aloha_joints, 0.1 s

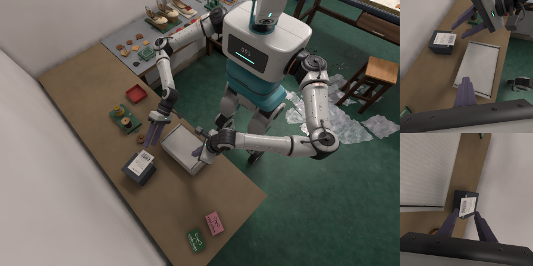R joints 67 35 -81 97 -155 56 -26, 665 -113 128, 79 16 -59, 58 12 81, 50. L joints 87 42 -89 95 -87 60 -11, 552 92 158, 24 -44 -86, -89 -46 -1, 0. Torso joints 373. Base. Camera 738 379 990, -29 -37 -88, -72 69 -5
[1.520, 0.731, -1.550, 1.656, -1.523, 1.041, -0.191, 0.00, 1.176, 0.619, -1.413, 1.687, -2.711, 0.978, -0.450, 0.39, 0.373, 0.000, 0.000, 0.000]

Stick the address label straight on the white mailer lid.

[1.519, 0.730, -1.549, 1.654, -1.521, 1.041, -0.192, 0.00, 1.172, 0.617, -1.414, 1.680, -2.716, 0.971, -0.447, 0.39, 0.373, 0.000, 0.000, 0.000]
